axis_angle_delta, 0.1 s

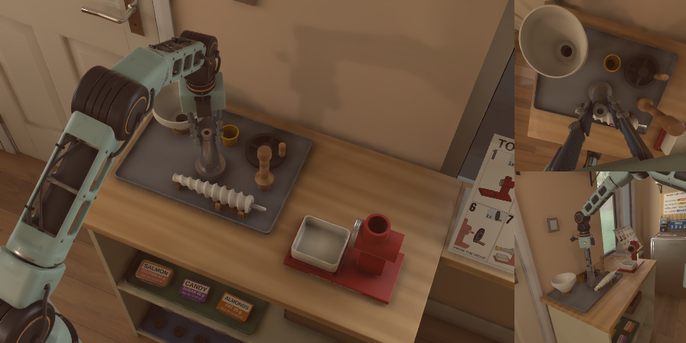R 595 247 141, 0 0 -100, 82 -57 0, 33. Base. Camera 73 -529 1346, 37 43 -83, 75 -66 0

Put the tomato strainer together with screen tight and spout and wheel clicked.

position: 0.2 -0.2 4.4; rotation: -0.02 -0.16 0.99 3.0; gripper: 0.0
